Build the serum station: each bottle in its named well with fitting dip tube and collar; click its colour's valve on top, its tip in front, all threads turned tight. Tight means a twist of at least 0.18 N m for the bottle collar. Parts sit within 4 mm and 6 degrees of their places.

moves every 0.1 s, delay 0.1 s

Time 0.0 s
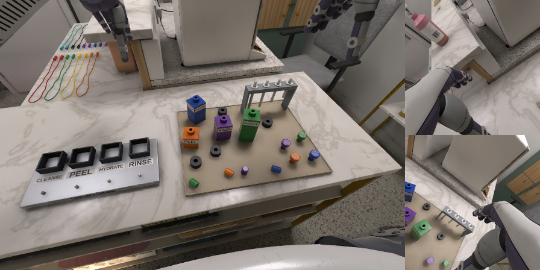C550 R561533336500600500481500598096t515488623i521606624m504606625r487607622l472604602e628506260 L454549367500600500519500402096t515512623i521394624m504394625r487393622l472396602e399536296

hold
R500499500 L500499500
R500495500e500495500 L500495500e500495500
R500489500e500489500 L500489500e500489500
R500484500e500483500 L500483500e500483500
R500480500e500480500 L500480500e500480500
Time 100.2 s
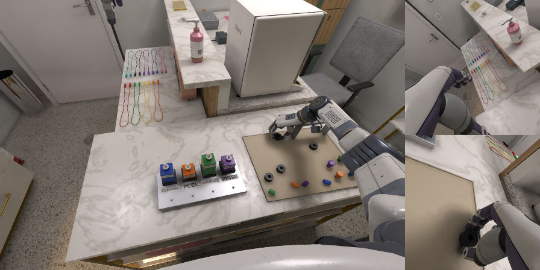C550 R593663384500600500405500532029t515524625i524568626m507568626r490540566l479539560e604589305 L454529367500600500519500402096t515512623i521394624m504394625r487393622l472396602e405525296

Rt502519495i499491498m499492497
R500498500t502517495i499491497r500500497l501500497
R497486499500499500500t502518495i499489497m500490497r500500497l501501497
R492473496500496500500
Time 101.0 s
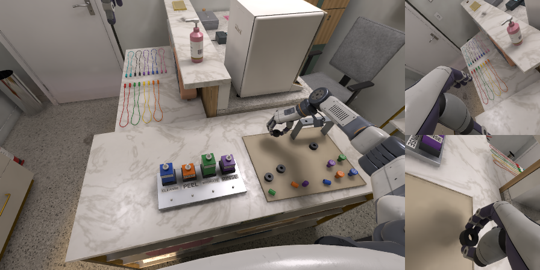C550 R584651379501600500402501517026t515526624i525567625m506567625r490540559l479540553e612585299 L454529367500600500519500402096t515512623i521394624m504394625r487393622l472396602e405525297

R458478477499480501500r500501498l500501499e503496500
R458478477499480501500
R458479477499480500500
R459479478500480500500r500501499l500501499
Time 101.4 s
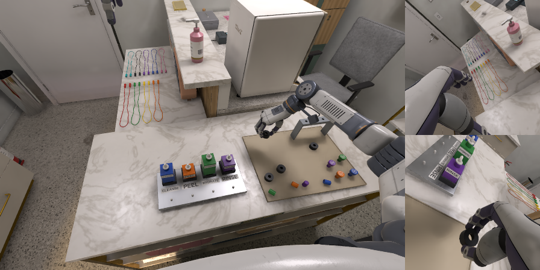C550 R566641369501600500401501489026t515526624i525567625m506567625r490541557l479541552e613583299 L454529367500600500519500402096t515512623i521394624m504394625r487393622l472396602e405525296

R459479478500480501500
R459479477499481501500
R459479477499481500500r500502499
R458479478499481500500
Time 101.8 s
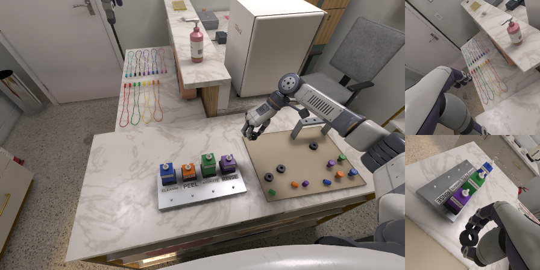C550 R551634361501600501406501465026t515526624i525567625m506567625r490541557l478542551e611583302 L454529367500600500519500402096t515512623i521394624m504394625r487393622l472396602e405525296

R458479478499480500500e481498517
R458479477499480500500
R459479477500481500500
R458479477500481500500
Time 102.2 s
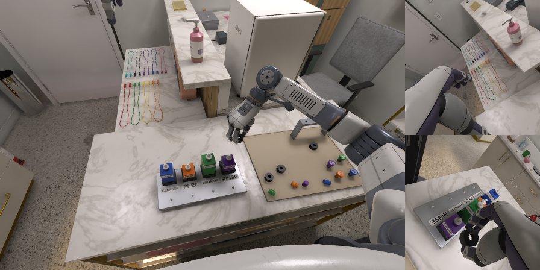C550 R534625352501600500420501440026t515526624i525567625m506567625r490543556l478542551e603583309 L454529367500600500519500402096t515512623i521394624m504394625r487393622l472396602e405525296

R458478477500480500500
R459481477499480500500
R462494479499482500500
R468508482499485500500
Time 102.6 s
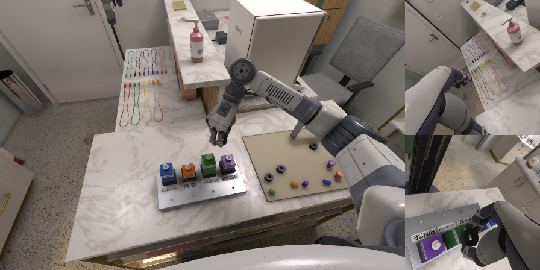C550 R515616341501600501442501418026t515526624i525567625m506567625r490543556l478542551e587584318 L454529367500600500519500402096t515512623i521394624m504394625r487393622l472396602e405525296

R481519489500491500500
R493523496500497501500
R500516500
hold
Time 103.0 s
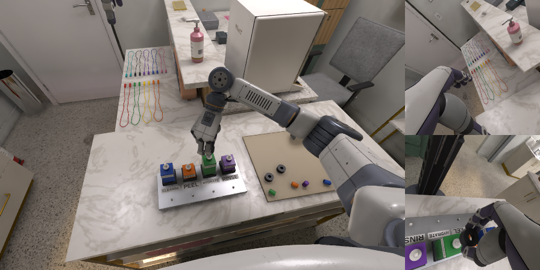C550 R508622338501600501452501412026t515526624i525567625m506567625r490543556l478542551e583587318 L454529367500600500519500402096t515512623i521394624m504394625r487393622l472396602e405525296

R501500500500500500500
R500500500
R500501500
R500505501
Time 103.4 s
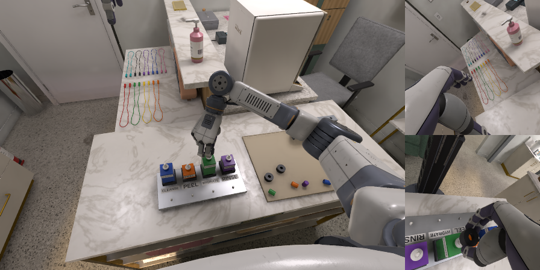C550 R508624338501600500452501412026t515526624i525567625m506567625r490543556l478542551e583588318 L454529367500600500519500402096t515512623i521394624m504394625r487393622l472396602e405525296

R500509502e500499500
R500511502
R500511501
R500512500
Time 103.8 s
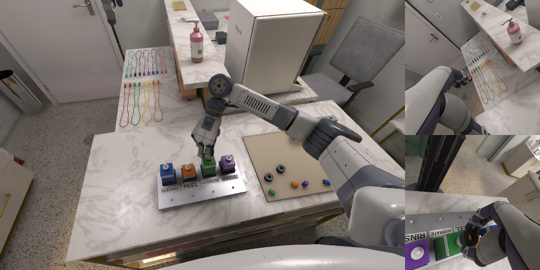C550 R508628338501600500452501412026t515526624i525567625m506567625r490543556l478542551e583588317 L454530367500600500519500402096t515512623i521394624m504394625r487393622l472396602e405525296

R500513500
R500512500
R500509500
R499506500
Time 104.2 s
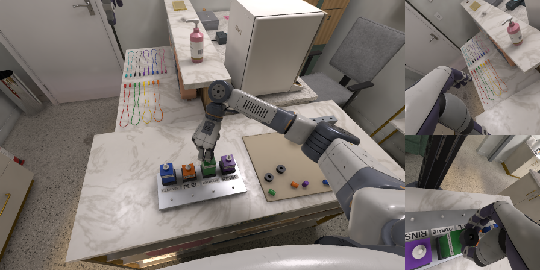C550 R508632338501600500452501412026t515526624i525567625m506567625r490543556l478542551e583590317 L454530367500600500519500402096t515512623i521394624m504394625r487393622l472396602e405525296

R500505500
R500504500
hold
hold
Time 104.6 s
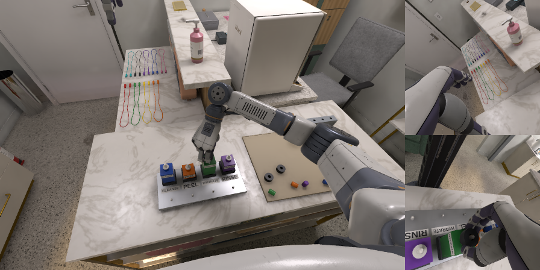C550 R508634339501600500452501412026t515526624i525566625m506567625r490543556l478542551e582590317 L454530367500600500519500402096t515512623i521394624m504394625r487393622l472396602e405525297

hold
R500501500500504500500t503521494i497489497m500490496
R500500500500511500500t503522493
R500500500500527500500i497488497
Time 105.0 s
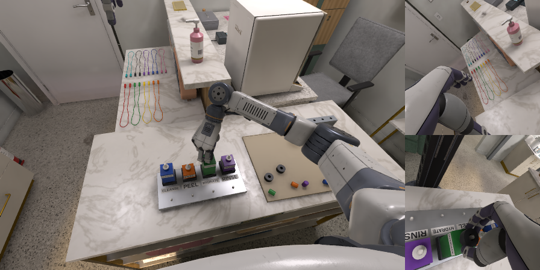C550 R508634338501600500448501414026t515526624i524566625m506567625r490543556l478542551e583590316 L454530367500600500519500402096t515512623i521394624m504394625r487393622l472396602e405525297

R501500501500544500500
R501500501500553501500
R502501500500555501500
R501501500500554500500
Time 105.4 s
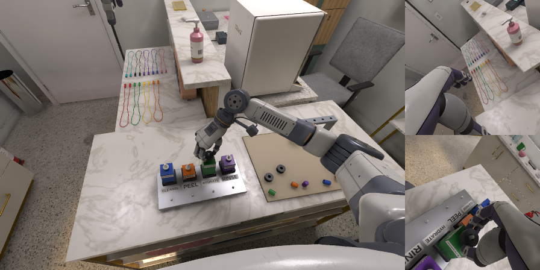C550 R508634339500600500409500460026t515526624i523567626m506567625r490543556l478542551e594593309 L454530367500600500519500402096t515512623i521394624m504394625r487393622l472396602e405525297

R501501501501554500500
R500501501501554500500
R501501500501553500500
R501501500500553500500
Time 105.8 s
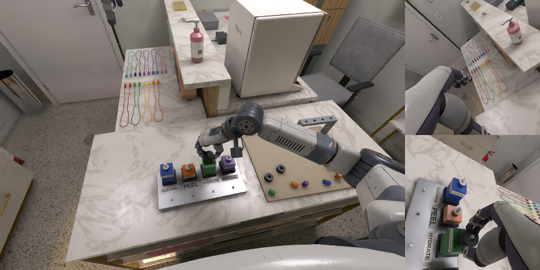C550 R508634339501600500406501533026t516526624i523567626m506567625r490543556l478542551e605595299 L454530367500600500519500402096t515512623i521394624m504394625r487393622l472396602e405525297

R500501500500554500500
R500501500500555500500
R500501500501555499500
R500501500500556499500
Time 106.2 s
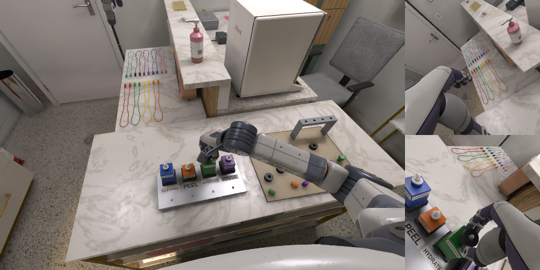C550 R509634338499600500455500589026t516526624i523567626m506567625r490543556l478542551e599605294 L454530367500600500519500402096t515512623i521394624m504394625r487393622l472396602e405525297

R500501500500553499500t501518495i499490497m500491497
R500501500500535499500t500507499i500496499m500497499
R499500500500511499500t500499500i500501500m500501500
R500500501500481499500t501497500i499504500m500503500e520489505
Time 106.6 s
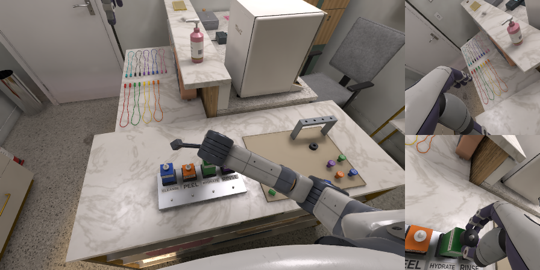C550 R509634338499600500512500599028t514524625i524567626m506568625r490543556l478542551e581616292 L454530367500600500519500402096t515512623i521394624m504394625r487393622l472396602e406525296

R501501501500457499500t501496500i499505500m500505500
R502501500499444499500t500496500i500506500m500506500r500499502l500500502
R501500500499441500500m500504500r500498506l500499503
R499499500500443501500t500499500i501502500m500501500r500498504l501498506
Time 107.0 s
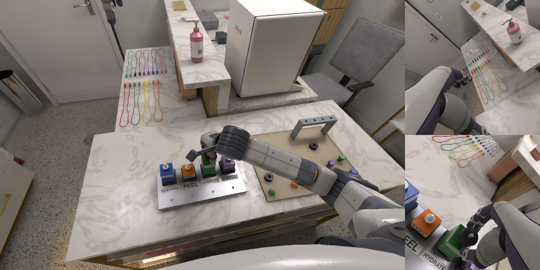C550 R508634338501600500455501589038t515520625i523573626m506573625r490542557l478542552e594609294 L454529367500600500519500402096t515512623i521394624m504394625r487393622l472396602e405525296

R499499500500444501500r500497504
R498499500499445501500r500498504l500500503e518457523
R499499501499445502500l500500502e509450532
R500499503499447502500l500500502e497461530
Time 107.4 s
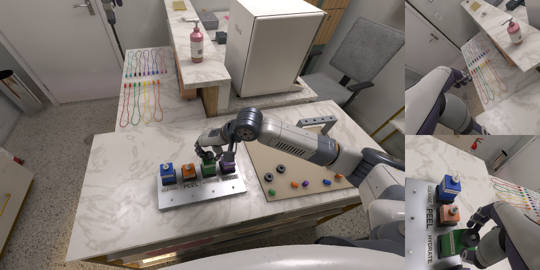C550 R508634338502600500402501522039t515520625i524574626m506573625r490539564l478540558e607588303 L454529367500600500519500402096t515512623i521394624m504394625r487393622l472396602e405525297

R500499502499449501500r500501501l501499502
R499499500499447501500r500501501
R499499499499445501500r500501501
R498499500500443501500r500501501
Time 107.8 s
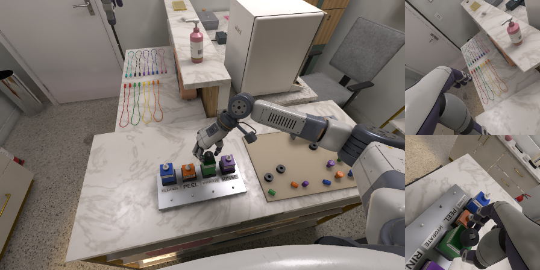C550 R508634338501600500409501459039t515520625i524574626m506573625r490540565l479539559e601584310 L454530367500600500519500402096t515512623i521394624m504394625r487393622l472396602e405525296

R498499500500442500500
R499500499500442499500e452492525
R500499499500441499500
R500499499500450499500t500505500i500494500m500495500e461485518
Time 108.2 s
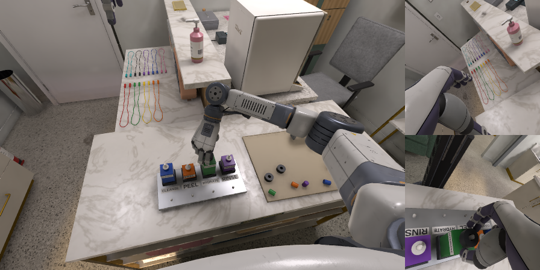C550 R508634338500600500477500403039t515520625i524574626m506573625r490541566l479539560e579582322 L454529367500600500519500402096t515512623i521394624m504394625r487393622l472396602e405525296

R500499500499470499500
R501500500500489499500t500505500i500494500m500495500
R501500500500497500500t500505500i500494500m500495500
Rt499500500i500499500m500495500
